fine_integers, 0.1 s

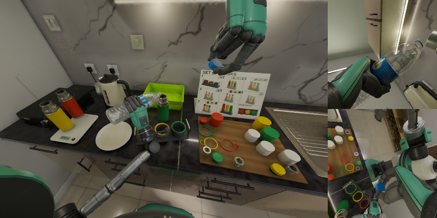R 388 -65 458, 27 33 -91, -79 -46 -40, 23, tips 16 28 124, 23 66 126, 6 66 125, -10 43 56, -22 42 51. L 476 232 220, 65 76 1, -13 12 -99, 40, tips 20 -20 123, 21 -79 125, 4 -70 128, -13 -73 121, -28 -78 109. Base. Head 10 40. Camera 99 15 552, 73 13 -67, 17 -99 -1
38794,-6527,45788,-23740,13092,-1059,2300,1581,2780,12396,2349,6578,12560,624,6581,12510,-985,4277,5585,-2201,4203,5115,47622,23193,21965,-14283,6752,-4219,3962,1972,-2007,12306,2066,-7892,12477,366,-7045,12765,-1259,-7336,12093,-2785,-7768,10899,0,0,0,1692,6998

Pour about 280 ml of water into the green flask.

38782,-6555,45788,-23739,13091,-1062,835,1721,4743,11790,2173,5324,12174,642,5747,12168,-995,4301,5571,-2170,4203,5114,47637,23134,22561,-14174,7009,-3945,2477,1979,-6358,10703,2025,-6145,12229,478,-4864,11887,-1216,-7046,12021,-2738,-7614,10913,-1,8,0,1691,6992
